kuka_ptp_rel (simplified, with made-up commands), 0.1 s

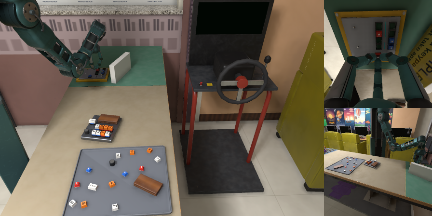R joints -32 27 95 42 -109 117, 416 288 870, 0 0 -100, 40 -92 0, 5, tips 0 -14 152, 12 7 152, -5 3 151. Torso joints 650. Base. Camera -61 -949 1495, 50 64 -58, 79 -62 1

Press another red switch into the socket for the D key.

PTP_REL {A1 -0.23, A2 0.95, A3 -2.94, A4 -0.29, A5 1.40, A6 -1.43}
GRIP(0.0)
